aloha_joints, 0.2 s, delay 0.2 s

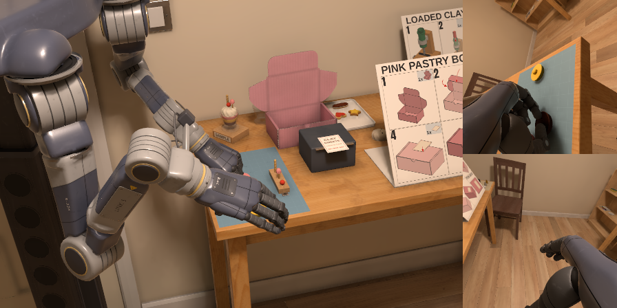R joints 46 12 -20 130 38 -100 11, 410 -222 202, 12 44 -89, 99 -12 8, 96, tips 15 -12 123, 21 106 124, 4 106 125, -13 107 122, -28 104 102. L joints -70 -42 19 124 -24 -52 30, 311 132 7, 24 22 -95, -83 55 -9, 1, tips 17 -35 105, 19 -58 107, 7 -44 68, -10 -41 60, -21 -41 54. Torso joints 603. Base. Camera 544 -1068 828, -16 85 -51, 99 14 -7
[-1.221, -0.735, 0.332, 2.157, -0.415, -0.908, 0.521, 0.01, 0.017, -0.035, 0.105, 0.019, -0.058, 0.107, 0.007, -0.044, 0.068, -0.010, -0.041, 0.060, -0.021, -0.041, 0.054, 0.806, 0.217, -0.355, 2.262, 0.656, -1.742, 0.191, 1.00, 0.015, -0.012, 0.123, 0.021, 0.106, 0.124, 0.004, 0.106, 0.125, -0.013, 0.107, 0.122, -0.028, 0.104, 0.102, 0.603, 0.000, 0.000, 0.000]

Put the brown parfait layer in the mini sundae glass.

[-1.231, -0.707, 0.356, 2.169, -0.390, -0.947, 0.489, 0.00, 0.018, -0.037, 0.105, 0.019, -0.054, 0.107, 0.007, -0.044, 0.066, -0.010, -0.042, 0.059, -0.021, -0.041, 0.053, 0.806, 0.219, -0.354, 2.261, 0.658, -1.744, 0.192, 1.00, 0.015, -0.012, 0.123, 0.021, 0.106, 0.124, 0.004, 0.106, 0.125, -0.013, 0.107, 0.122, -0.028, 0.104, 0.102, 0.603, 0.000, 0.000, 0.000]
